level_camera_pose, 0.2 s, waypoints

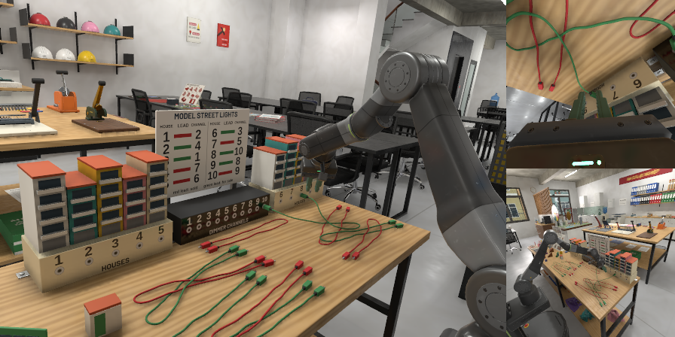R 235 363 1147, -1 87 50, -100 0 -3, 20. Base. Camera 466, 2 26 97, 100 -8 0
R559591537499587550400500497020 B500500500

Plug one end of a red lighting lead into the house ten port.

R582595551523587545411501545020 B500501500
